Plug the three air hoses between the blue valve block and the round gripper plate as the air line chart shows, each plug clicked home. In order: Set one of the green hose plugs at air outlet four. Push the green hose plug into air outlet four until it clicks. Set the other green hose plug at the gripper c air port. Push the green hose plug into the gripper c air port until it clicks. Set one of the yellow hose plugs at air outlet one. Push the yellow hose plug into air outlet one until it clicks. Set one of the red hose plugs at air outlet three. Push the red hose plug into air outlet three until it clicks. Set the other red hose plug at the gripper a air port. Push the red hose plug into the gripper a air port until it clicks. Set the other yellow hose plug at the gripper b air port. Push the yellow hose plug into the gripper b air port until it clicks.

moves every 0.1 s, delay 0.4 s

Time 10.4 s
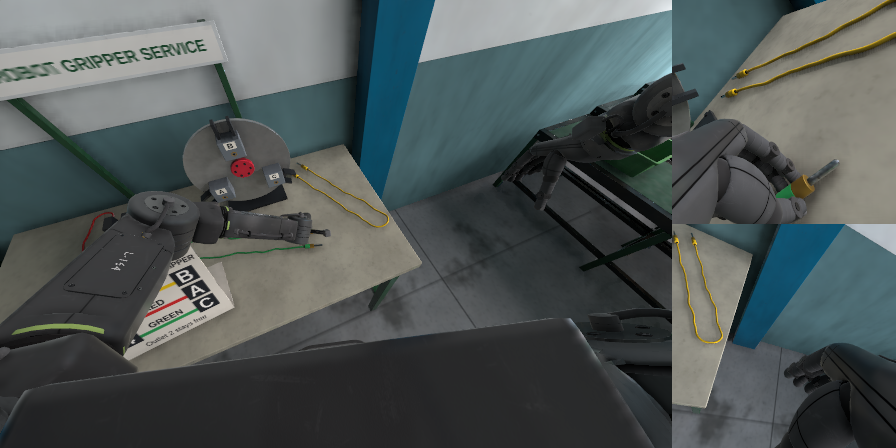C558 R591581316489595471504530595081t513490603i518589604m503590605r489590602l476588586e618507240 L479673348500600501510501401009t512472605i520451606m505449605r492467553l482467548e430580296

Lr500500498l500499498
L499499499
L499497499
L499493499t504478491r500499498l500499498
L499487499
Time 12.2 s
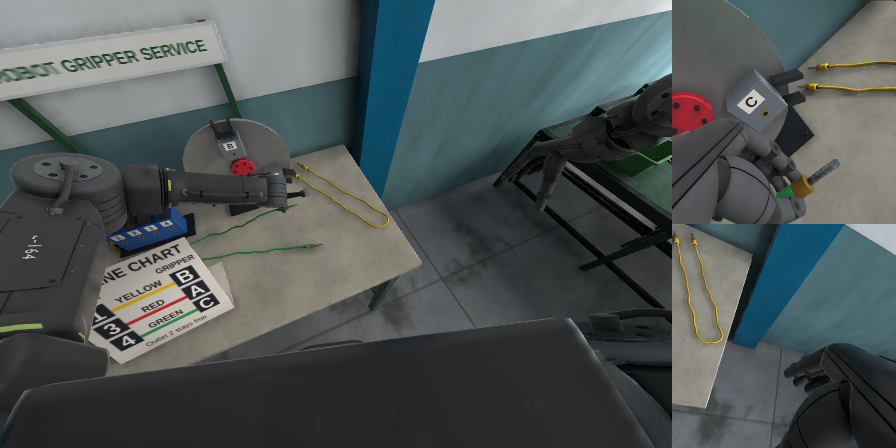C558 R591581316488595471504530595081t513490603i518589604m503590605r489590602l476588586e618507240 L459642353502600497542496410009t513472605i521451606m505449605r491464547l482465543e414560295

L434520489499467499500e485512486
L436525486499468499500e487514486
L438527483500469499500t504478491i496514494m500510495e489516488
L440529481500470498500e491516489
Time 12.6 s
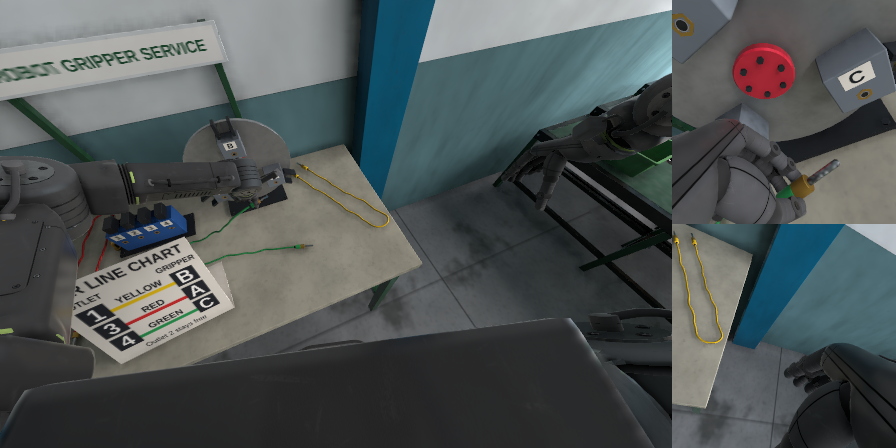C558 R591581316488595471504530595081t513490603i518589604m503590605r489590602l476588586e618507240 L438639353507600496573492432009t513472605i521451606m505449605r491464547l482465543e405558290

L440529479500471498500
L441528478500471497500
L440526476500471497500
L440523474500472497500m499508496
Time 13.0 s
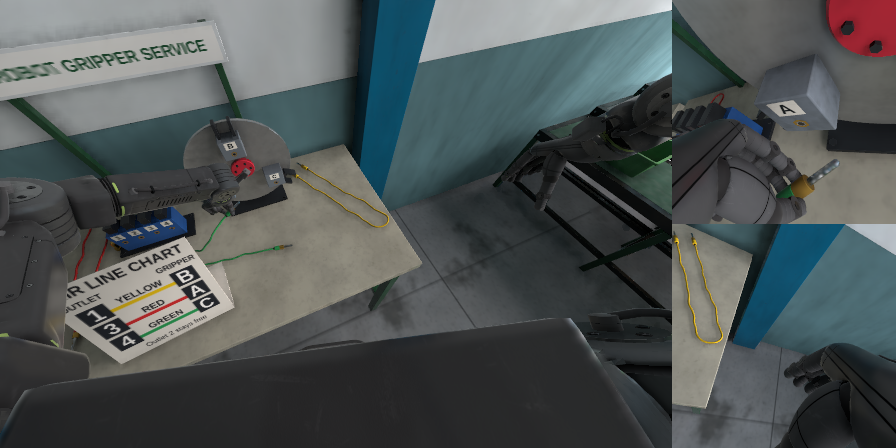C558 R591581316489595471504530595081t513490603i518589604m503590605r489590602l476588586e619507240 L416647350510599498593490464009t513472605i521451606m505449605r491464547l482465543e400562285

L439519472501472496500
L441514471501473496500
L447508473501477496500e491505487
L458502477501482497500
